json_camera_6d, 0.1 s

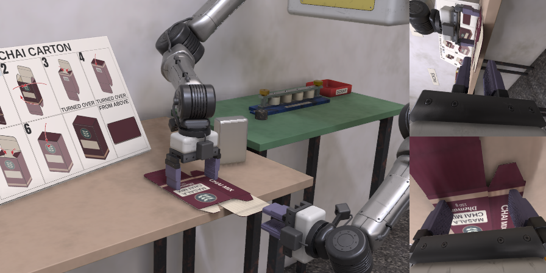R -26 90 1190, -4 95 31, 78 -16 61, 94. L 132 158 1050, -68 -26 68, -4 95 32, 24. Base. Camera 1277, 4 -95 -31
{"right": {"position": [-0.026, 0.090, 1.190], "rotation": [-0.627, -0.264, 0.733, 0.778, -0.162, 0.607], "gripper": 0.094}, "left": {"position": [0.132, 0.158, 1.050], "rotation": [0.728, -0.192, 0.659, -0.037, 0.948, 0.317], "gripper": 0.024}, "base": [0.000, 0.000, 0.000]}

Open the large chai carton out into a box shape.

{"right": {"position": [-0.019, 0.093, 1.195], "rotation": [-0.681, -0.250, 0.688, 0.732, -0.191, 0.654], "gripper": 0.094}, "left": {"position": [0.132, 0.158, 1.050], "rotation": [0.727, -0.192, 0.659, -0.036, 0.948, 0.317], "gripper": 0.024}, "base": [0.000, 0.000, 0.000]}
